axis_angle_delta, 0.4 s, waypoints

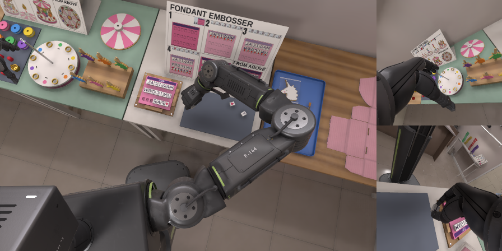R 380 -284 89, 0 -1 -100, -38 92 -1, 8, tips 13 25 104, 13 53 105, 6 38 53, -9 35 47, -18 35 43. L 511 204 350, 0 0 -100, -100 0 0, 81, tips 13 10 103, 18 -89 104, 3 -90 105, -11 -90 102, -24 -88 86. Base. Camera 140 -239 909, 20 -2 -98, -17 -99 -1

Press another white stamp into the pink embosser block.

right position: 5.3 12.7 -0.9; rotation: 0.00 0.00 1.00 32.6; gripper: 0.0; thumb: 0.2 1.3 -0.4; index: 0.1 -1.2 -0.4; ring: 0.0 0.0 0.0; little: 0.0 0.0 0.0
left position: 0.0 0.1 0.0; rotation: -0.93 0.32 -0.17 0.1
base: 0.0 0.0 0.0
